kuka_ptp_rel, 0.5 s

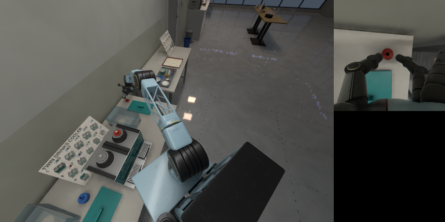R joints 13 76 11 50 8 35 36, 1046 -68 83, 36 20 -91, 58 -81 5, 34, tips 0 -30 176, 30 124 157, 0 27 178, -30 125 157. Torso joints 588. Base. Camera 0 156 993, 49 -39 -78, -62 -79 0

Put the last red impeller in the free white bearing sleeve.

PTP_REL {A1 -0.76, A2 5.69, A3 -0.05, A4 -5.70, A5 0.18, A6 0.46, A7 -0.35}
GRIP(34.4)
